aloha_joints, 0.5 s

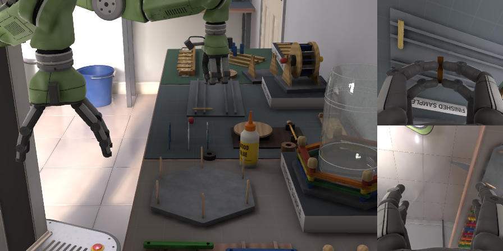R joints 30 -12 86 34 128 137 71, 461 -417 129, 0 0 -100, 89 45 0, 126, tips 18 -74 147, 18 74 147, -18 74 147, -18 -74 147. L joints 6 -8 69 40 45 -126 -18, 530 240 56, 1 -1 -100, -55 83 -1, 5, tips 19 11 131, 18 -11 131, -18 -11 131, -18 11 131. Torso joints 714. Base. Camera 951 -1079 503, -33 86 -39, 93 35 -1
[0.098, -0.139, 1.206, 0.702, 0.780, -2.194, -0.308, 0.04, 0.019, 0.011, 0.131, 0.018, -0.011, 0.131, -0.018, -0.011, 0.131, -0.018, 0.011, 0.131, 0.524, -0.215, 1.503, 0.591, 2.235, 2.395, 1.241, 1.00, 0.018, -0.074, 0.147, 0.018, 0.074, 0.147, -0.018, 0.074, 0.147, -0.018, -0.074, 0.147, 0.714, 0.000, 0.000, 0.000]

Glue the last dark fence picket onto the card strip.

[0.369, -0.451, 1.378, 0.857, 0.796, -2.229, 0.163, 0.00, 0.019, 0.007, 0.128, 0.018, -0.005, 0.127, -0.018, -0.005, 0.128, -0.018, 0.005, 0.128, 0.522, -0.214, 1.490, 0.597, 2.243, 2.383, 1.250, 1.00, 0.018, -0.074, 0.147, 0.018, 0.074, 0.147, -0.018, 0.074, 0.147, -0.018, -0.074, 0.147, 0.717, 0.000, 0.000, 0.000]
